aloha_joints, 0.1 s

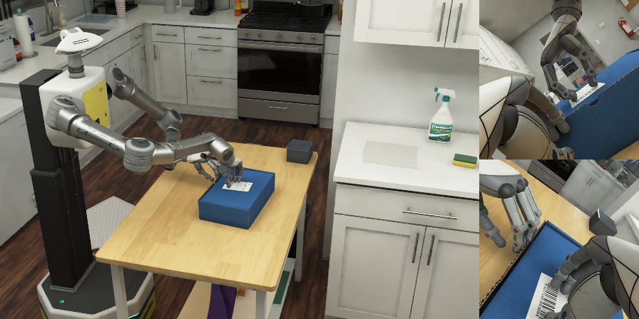R joints 72 36 -73 81 97 -47 -28, 706 -15 103, 1 3 -100, 20 98 3, 31, tips 15 27 134, 25 75 136, 6 75 135, -12 75 132. L joints 33 37 -72 109 -36 -65 91, 615 62 76, 62 -10 -78, -77 13 -62, 17, tips 16 -33 134, 24 -67 135, 6 -65 134, -12 -68 131. Torso joints 744. Base. Camera 1169 -2017 1245, -18 87 -45, 98 21 0
[0.567, 0.642, -1.251, 1.901, -0.626, -1.137, 1.592, 0.17, 0.016, -0.033, 0.134, 0.024, -0.067, 0.135, 0.006, -0.065, 0.134, -0.012, -0.068, 0.131, 1.251, 0.629, -1.275, 1.415, 1.690, -0.822, -0.484, 0.30, 0.015, 0.027, 0.134, 0.025, 0.075, 0.136, 0.006, 0.075, 0.135, -0.012, 0.075, 0.132, 0.744, 0.000, 0.000, 0.000]

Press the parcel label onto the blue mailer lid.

[0.576, 0.638, -1.246, 1.881, -0.615, -1.122, 1.594, 0.18, 0.016, -0.034, 0.135, 0.024, -0.067, 0.135, 0.007, -0.068, 0.136, -0.012, -0.068, 0.131, 1.241, 0.625, -1.272, 1.408, 1.695, -0.815, -0.497, 0.32, 0.015, 0.025, 0.135, 0.025, 0.075, 0.136, 0.006, 0.075, 0.136, -0.012, 0.075, 0.132, 0.743, 0.000, 0.000, 0.000]
